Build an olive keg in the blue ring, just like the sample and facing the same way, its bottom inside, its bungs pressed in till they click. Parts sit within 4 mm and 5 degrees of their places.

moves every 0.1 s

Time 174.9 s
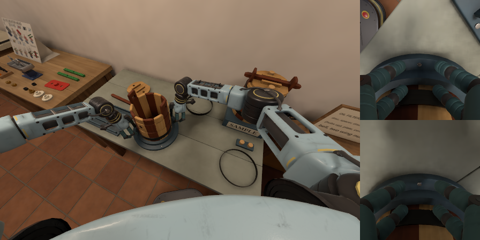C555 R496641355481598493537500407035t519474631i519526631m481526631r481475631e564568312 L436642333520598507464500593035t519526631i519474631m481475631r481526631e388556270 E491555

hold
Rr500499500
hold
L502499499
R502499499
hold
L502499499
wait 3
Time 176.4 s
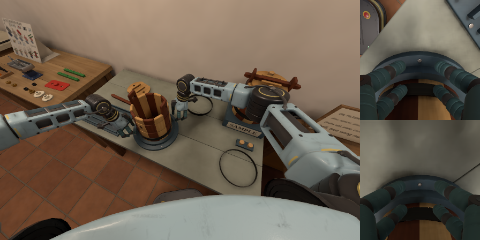C555 R500637357482598494534500406034t519475631i519525631m481525631r481475631e567566312 L435637332520598507464500593035t519526631i519474631m481475631r481526631e386554268 E491555

R551498522502520492500t500505500i500495500m500495500
R559507526502525490500t500504499i500494498m500494498r500506498
R561511527501527489500t500513496i500480493m500480493r500520493e512497499
R558511526501526489500t500505499i500492498m500492498r500508498
R552510523500523490500t500510497i500484495m500484495r500516494
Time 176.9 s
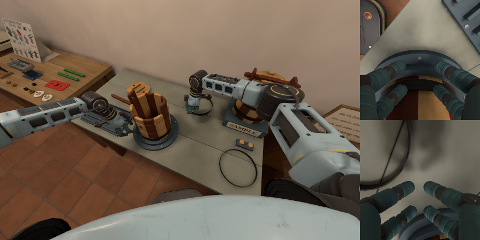C555 R520639367493600500504500400006t519487629i519510628m481510628r481491628e574564311 L434634332520598507464500593035t519526631i519474631m481475631r481526631e385553267 E491555

R539507517500517492500t500494502i500509503m500509503r500490503
R528504512500512495500
R516502506i500512504
Rm500506502r500494502
hold
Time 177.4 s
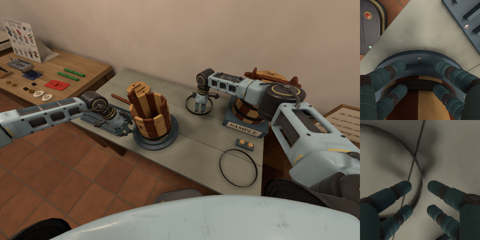C555 R532641372499600500487500401020t519482631i519518631m481518630r481482631e575564311 L434634332520598507464500593035t519526631i519474631m481475631r481526631e385553267 E491555

hold
hold
R501505499
R501511498
R502520498501501499500
R502526498
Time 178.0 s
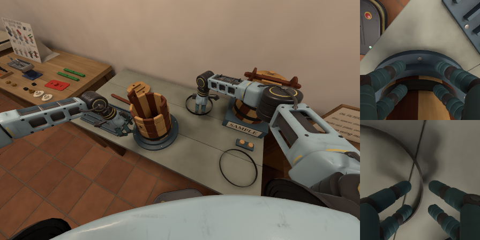C555 R532644372500600500487500401021t519482631i519519631m481519631r481481631e574566311 L434634332520598507464500593035t519526631i519474631m481475631r481526631e385553267 E491555

R503527498
R502523498t500504500i500495500m500495500r500505500
R501518498500500500500
R500512499t500504500i500495500m500495500r500505500
R501507499t500504500i500495500m500495500r500505500
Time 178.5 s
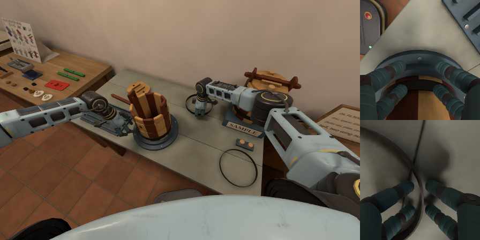C555 R533653372500600500486500401012t519486631i519514631m481514631r481486631e571570310 L434634332520598507464500593035t519526631i519474631m481475631r481526631e385553267 E491555

Rt500504500i500495500m500495500r500505500
Rt500504500i500495500m500495500r500505500
Rt500504500i500495500m500495500r500505500
Rt500504500i500495500m500495500r500505500 L501500499
Rt500504500i500495500m500495500r500505500
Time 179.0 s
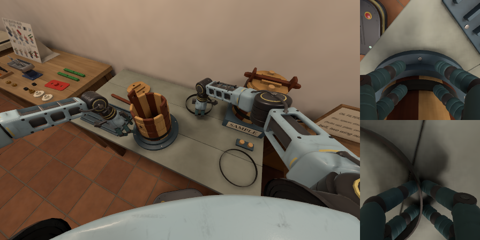C555 R533653372500600500486500401000t519492631i519508632m481508631r481492631e571571311 L434634332520598507464500593035t519526631i519474631m481475631r481526631e385553267 E491555

Rt500504500i500496500m500495500r500504500
Rt500506497i500489495m500489495r500511495
Rt500519488i500469479m500469479r500530479
R501500499t500530477i500457459m500457459r500543460
R500493499t500532475i500455453m500455454r500544454
R500485499t500530476i500456454m500456455
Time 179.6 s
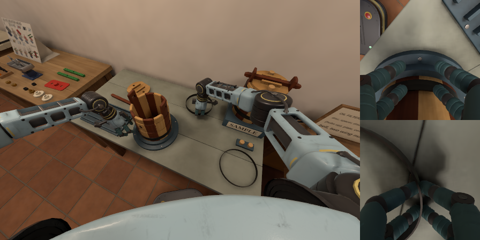C555 R533652371500600500486500401000t518495629i519505630m481506630r481495630e571570310 L434634332520598507464501593035t519526631i519474631m481475631r481526631e385553267 E491555

R500472499i500456455r500543455
R500462499e511480503
R501456498t501530477e513477503
R500453497
R497458489500504500500
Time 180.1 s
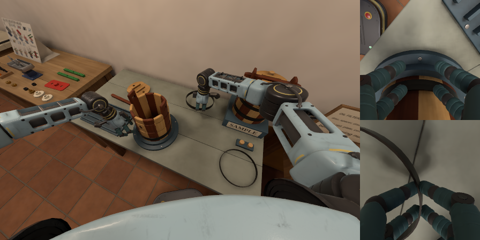C555 R532638371500600500486500401000t518494629i519505630m481505630r481495630e576564311 L434634332520598507464500593035t519526631i519474631m481475631r481526631e385553267 E491555

R492465479500509500500
R484478462500516500500
R477489447500522500500
R472497436501527500500e518498494
R470501431500530500500e513500495
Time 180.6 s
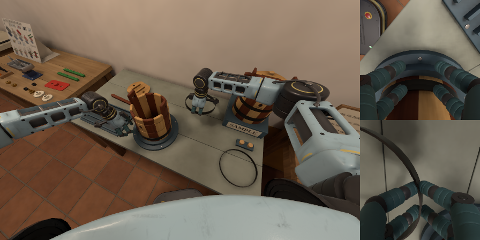C555 R525632355501600501463501407000t518494629i519505630m481505630r481495630e583560309 L434634332520598507464501593035t519526631i519474631m481475631r481526631e385553267 E491555

R470503429500531500500e509502496
R469504428500531500500e503505498
R469504428500531501500e499508499
R469504428500530501500e493509501
R470504428500530500500
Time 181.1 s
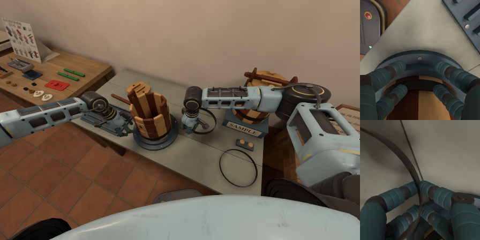C555 R513633328500600501429501430000t518494629i519505630m481505630r481495630e585561308 L434634332520598507464501593035t519526631i519474631m481475631r481526631e385553267 E491555

R470504429499530500500
R472503434499528500500
R475503441499525500500
R481501455500520500500
R486501467500514500500
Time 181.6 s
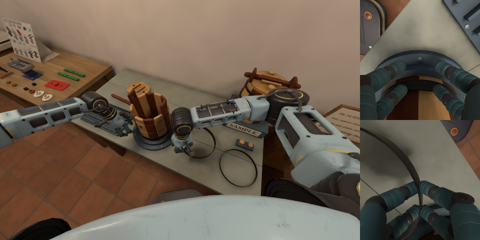C555 R503635306501600501409501458000t518494629i519505630m481505630r481495630e579567310 L434634332520598507464500593035t519526631i519474631m481475631r481526631e386553267 E491555

R492500481
hold
R499499496500501500500
hold
R501499499
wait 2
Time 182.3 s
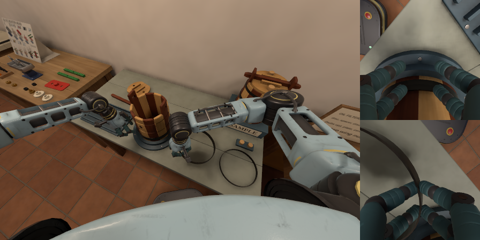C555 R502635303500600500407500462000t518494629i519505630m481505630r481495630e577568310 L434634332520598507464500593035t519526631i519474631m481475631r481526631e386553267 E491555

hold
R501505499i500457456m500457456r500544454
R501512499
R501521499
R501528500
R502530500
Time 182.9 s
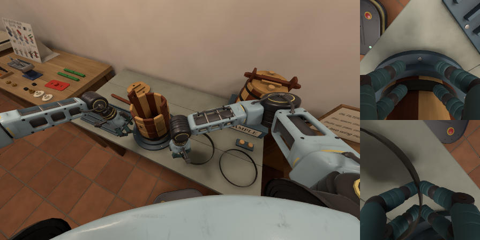C555 R502640303500600500407500462000t518494629i519505630m481505630r481495630e576571309 L434634332520598507464500593035t519526631i519474631m481475631r481526631e386553267 E491555

R502529500
R502527499
R501525499e495508498
R501520499
R501514499
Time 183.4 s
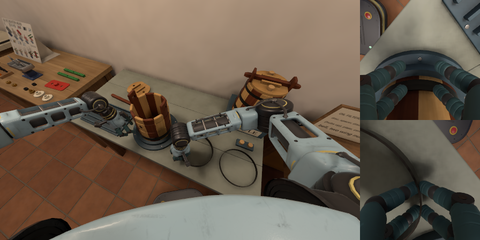C555 R502650303500600500407500462000t518494629i519505630m481505630r481495630e575575308 L434634332520598507464500593035t519526631i519474631m481475631r481526631e385553267 E491555

R501508499
hold
hold
hold
hold
Rt500516491i500473482m500473482r500528481 L503499492
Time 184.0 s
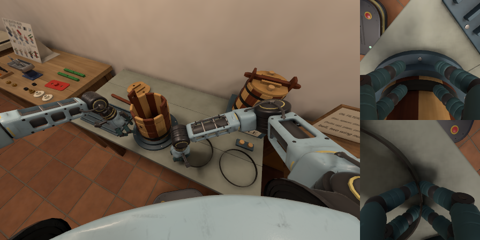C555 R502653303501600501407501462000t518494629i519505630m481506630r481495630e574576308 L434634332520598507464500593035t519526631i519474631m481475631r481526631e386553267 E491555

Rt500499500i500499500m500501500r500501500 L505499483500500501500
Rt500498500i500502500m500502500r500498500 L510499467500500502500
Rt500496500i500504500m500504500r500496500 L514499452499500503500
Rt500490501i500512500m500511500r500488500 L517499439499500503500
R500499499t500480500i500522499m500520499r500478499 L520499432498500504500e486498474
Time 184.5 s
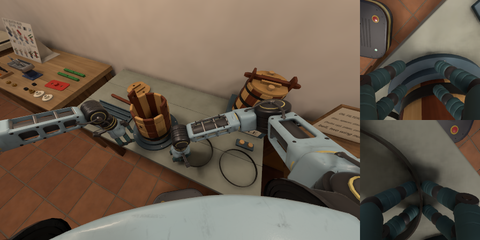C555 R502653303501600500407501462010t518486630i519512631m481513631r481488631e574576308 L438634317516598507464499593035t519526631i519474631m481475631r481526631e382552261 E491555

R500493499t500485501i500520500m500519500r500481500 L521499428498500504500e488499475
R501485500500499500500r500488500 L522499427498500504500e490498478
R507476502500495500500i500504500m500504500r500497500 L526500427497499504500
R514472505500488500500i500499500m500499500 L532501432497499504500
R526477510500477500500 L544504449497500504500
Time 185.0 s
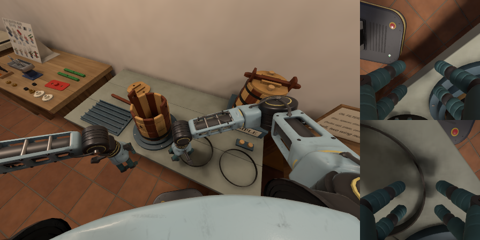C555 R504646304500600501410501456037t518474631i519527631m481527631r481473631e577573309 L448635290511599505463500593035t519526631i519474631m481475631r481526631e378552254 E491555

R537486515500467500500 L557506471497500505500
R545493518499460500500 L565509495497500505500
R550496520499456500500 L569510514498500505500e559515577
R551496520500454500500 L571511524498500504500e566515569
R551496519500453500500 L570510527499500503500e570514558
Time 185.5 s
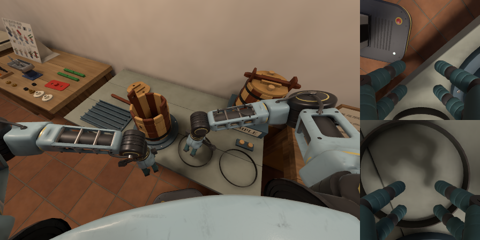C555 R521644311500600500446500416036t518474631i519526631m481526631r481473631e591565305 L471638290504600501463500593035t519526631i519474631m481475631r481526631e395558278 E491555

R551496519500453499500 L569510527499499503500e571515547
R550496519500454499500 L564509526499499502500
R551496519500454499500 L551507522499500502500
R549496519500454500500 L537505516
R546497518500457499500 L521502510
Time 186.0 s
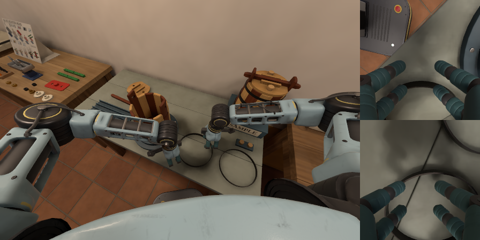C555 R540642319500600500504500400036t518474631i519526631m481526631r481473631e605558296 L492642299500600499463501593035t519526631i519474631m481475631r481526631e418563292 E491555

R539497515500462499500
R530497512500471499500
R521498508500480500500
R512499504500488500500
hold
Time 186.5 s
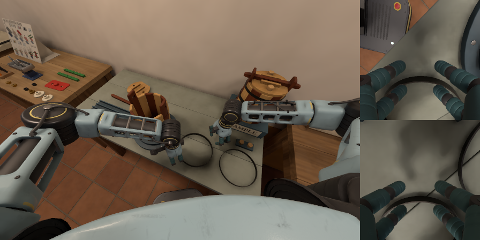C555 R551642323500600500537500407036t518474631i519526631m481526631r481473631e612556289 L494642300500600500463500593035t519526631i519474631m481475631r481526631e421564293 E491555

L499500499
hold
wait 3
R498499499 L499500499
L498500499
hold
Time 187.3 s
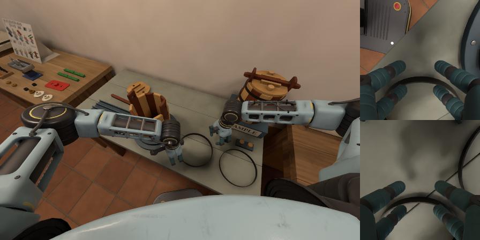C555 R551642323500600500538500407036t518474631i519526631m481526631r481473631e612556289 L494642300500600500463500593035t519526631i519474631m481475631r481526631e421564293 E491555

L498500499
hold
hold
R499504500e497499504 L499504499500499500500
R500510500501500500500e495501505 L499510499501499501500
R500519501 L499518500
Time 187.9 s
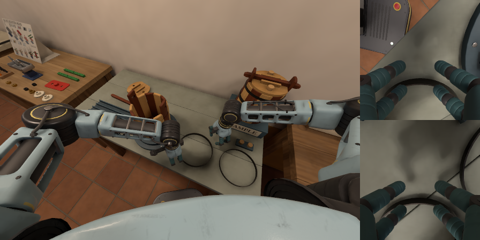C555 R551643323500600500538500407036t518474631i519526631m481526631r481473631e611555290 L493644300500600500462500593035t519526631i519474631m481475631r481526631e421564293 E491555

R500524500 L499524501
R500524500 L499524501500500500500
R499520500 L499521500
R499515499 L500515500
R497511498 L501511500
